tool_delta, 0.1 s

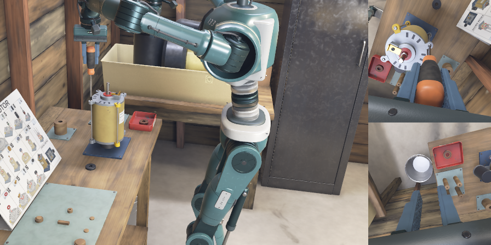R -91 537 1941, 0 100 1, -11 1 -99, 25. L -288 552 1600, 0 100 1, -99 0 -15, 29. Base. Camera 921, 3 43 90, 100 -7 0

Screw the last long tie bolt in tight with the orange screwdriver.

R499500500 L499500503499500528472 B500500500
